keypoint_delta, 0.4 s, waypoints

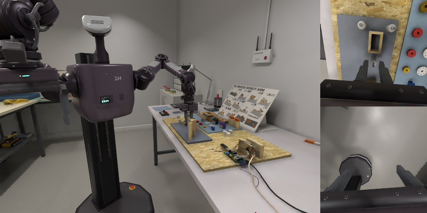R -274 112 321, 0 100 0, -73 0 -68, 110. L 182 341 1000, 0 100 0, 97 0 22, 25. Base. Camera 410, -1 23 97, 100 3 0

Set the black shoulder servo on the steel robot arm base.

R499500500501500500501500500 L559463518508501501492501498 B500500500
